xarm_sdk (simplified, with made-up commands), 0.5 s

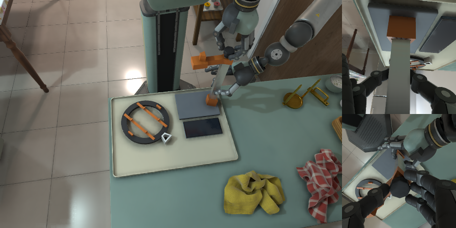R 404 57 324, 0 2 -100, 73 68 1, 32, tips 0 -24 145, 23 17 145, 0 26 147, -23 16 145. L 403 60 122, -10 -73 -68, 99 -13 -1, 16, tips 0 18 144, 23 -87 142, 0 -16 146, -23 -78 145. Base. Camera 827 -274 806, -46 17 -87, 28 96 4
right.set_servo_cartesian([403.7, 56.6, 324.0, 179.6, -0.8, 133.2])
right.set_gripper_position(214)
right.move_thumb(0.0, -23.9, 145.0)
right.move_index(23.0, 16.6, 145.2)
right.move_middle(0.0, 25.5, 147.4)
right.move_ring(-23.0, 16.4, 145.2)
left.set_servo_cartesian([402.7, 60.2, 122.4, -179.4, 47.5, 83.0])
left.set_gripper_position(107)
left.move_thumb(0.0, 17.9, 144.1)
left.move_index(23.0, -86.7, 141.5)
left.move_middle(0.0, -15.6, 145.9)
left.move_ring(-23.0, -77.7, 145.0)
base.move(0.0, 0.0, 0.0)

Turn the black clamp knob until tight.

right.set_servo_cartesian([403.0, 58.1, 324.4, 179.2, -0.7, 186.2])
right.set_gripper_position(318)
right.move_thumb(0.0, -33.3, 145.1)
right.move_index(23.0, 30.1, 146.4)
right.move_middle(0.0, 30.9, 146.4)
right.move_ring(-23.0, 29.9, 146.4)
left.set_servo_cartesian([402.7, 60.5, 123.1, -179.4, 47.4, 83.0])
left.set_gripper_position(9)
left.move_thumb(0.0, 6.3, 139.5)
left.move_index(23.0, -89.3, 140.0)
left.move_middle(0.0, 2.2, 138.1)
left.move_ring(-23.0, -78.1, 144.8)
base.move(-0.1, 0.0, 0.0)
